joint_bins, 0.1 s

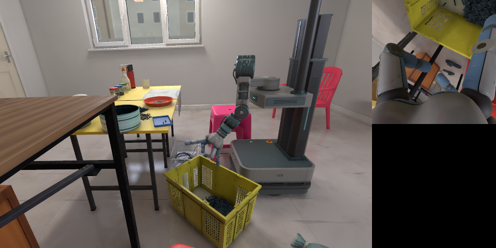R joints -5 -70 84 89 37 -13 -26, 528 364 439, 65 16 -74, -23 97 0, 21, tips 0 -20 127, 123 0 139, 0 20 127, -123 0 139. Torso joints 394. Camera 572 1282 997, 4 -93 -36, -100 -3 -3

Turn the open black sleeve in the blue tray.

131 128 123 132 125 126 123 34 128 128 128 128 128 128 128 128 128 128 128 128 128
